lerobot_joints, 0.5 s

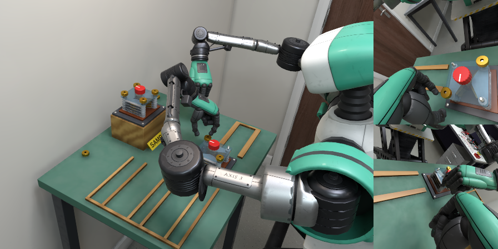R joints 107 44 -90 72 129 -99 -96, 534 -201 102, 1 1 -100, -61 79 0, 0, tips 21 44 80, 18 48 125, 6 44 74, -10 40 66, -23 39 60. L joints 94 13 -73 76 114 -94 -75, 455 -63 80, -1 0 -100, 78 63 0, 17, tips 15 -24 124, 15 -69 126, 6 -43 74, -10 -40 66, -21 -39 60. Torso joints 166. Base. Camera 127 748 709, 36 -74 -57, -87 -48 8
{"right_j1.pos": 107.4, "right_j2.pos": 44.0, "right_j3.pos": -89.6, "right_j4.pos": 71.9, "right_j5.pos": 128.9, "right_j6.pos": -98.5, "right_j7.pos": -95.5, "right_grip.pos": 0, "right_thumb_x.pos": 21.2, "right_thumb_y.pos": 43.9, "right_thumb_z.pos": 80.4, "right_index_x.pos": 17.6, "right_index_y.pos": 47.7, "right_index_z.pos": 124.5, "right_middle_x.pos": 5.7, "right_middle_y.pos": 43.6, "right_middle_z.pos": 74.0, "right_ring_x.pos": -10.0, "right_ring_y.pos": 40.3, "right_ring_z.pos": 66.0, "right_little_x.pos": -22.5, "right_little_y.pos": 38.5, "right_little_z.pos": 60.0, "left_j1.pos": 93.6, "left_j2.pos": 12.7, "left_j3.pos": -73.5, "left_j4.pos": 75.9, "left_j5.pos": 114.0, "left_j6.pos": -93.7, "left_j7.pos": -75.4, "left_grip.pos": 18, "left_thumb_x.pos": 14.9, "left_thumb_y.pos": -24.2, "left_thumb_z.pos": 124.2, "left_index_x.pos": 15.3, "left_index_y.pos": -69.3, "left_index_z.pos": 125.6, "left_middle_x.pos": 6.3, "left_middle_y.pos": -43.3, "left_middle_z.pos": 74.2, "left_ring_x.pos": -9.7, "left_ring_y.pos": -40.1, "left_ring_z.pos": 65.9, "left_little_x.pos": -21.0, "left_little_y.pos": -38.9, "left_little_z.pos": 59.6, "t1.pos": 165.9, "forward.pos": 0.0, "left.pos": 0.0, "turn_left.pos": 0.0}

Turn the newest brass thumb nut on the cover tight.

{"right_j1.pos": 107.4, "right_j2.pos": 44.0, "right_j3.pos": -89.6, "right_j4.pos": 71.7, "right_j5.pos": 128.9, "right_j6.pos": -98.6, "right_j7.pos": -95.7, "right_grip.pos": 0, "right_thumb_x.pos": 20.8, "right_thumb_y.pos": 43.7, "right_thumb_z.pos": 79.8, "right_index_x.pos": 17.1, "right_index_y.pos": 48.3, "right_index_z.pos": 124.6, "right_middle_x.pos": 5.7, "right_middle_y.pos": 43.5, "right_middle_z.pos": 73.9, "right_ring_x.pos": -10.0, "right_ring_y.pos": 40.3, "right_ring_z.pos": 65.9, "right_little_x.pos": -22.1, "right_little_y.pos": 38.8, "right_little_z.pos": 60.6, "left_j1.pos": 91.7, "left_j2.pos": 20.6, "left_j3.pos": -72.7, "left_j4.pos": 88.7, "left_j5.pos": 114.7, "left_j6.pos": -92.1, "left_j7.pos": -70.9, "left_grip.pos": 18, "left_thumb_x.pos": 15.4, "left_thumb_y.pos": -24.4, "left_thumb_z.pos": 124.2, "left_index_x.pos": 15.6, "left_index_y.pos": -67.9, "left_index_z.pos": 125.2, "left_middle_x.pos": 6.6, "left_middle_y.pos": -43.1, "left_middle_z.pos": 73.5, "left_ring_x.pos": -9.8, "left_ring_y.pos": -40.2, "left_ring_z.pos": 65.2, "left_little_x.pos": -20.8, "left_little_y.pos": -38.8, "left_little_z.pos": 59.6, "t1.pos": 165.5, "forward.pos": 0.0, "left.pos": 0.0, "turn_left.pos": 0.0}
